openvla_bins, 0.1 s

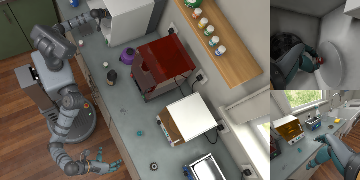R -127 330 1172, 29 -30 91, 83 55 -9, 96, tips 15 -12 123, 21 106 124, 4 106 125, -13 107 122, -28 104 102. L -161 -548 1698, -2 -35 94, -100 -1 -3, 24, tips 16 -26 124, 24 -62 125, 7 -67 126, -10 -43 56, -22 -42 51. Camera 2347, 13 -34 -93

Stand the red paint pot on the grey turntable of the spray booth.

128 128 128 128 128 128 255 128 128 128 128 128 128 128 128 128 128 128 128 128 128 128 127 129 131 127 128 128 23 128 128 128 128 128 128 128 128 128 128 128 128 128 128 128
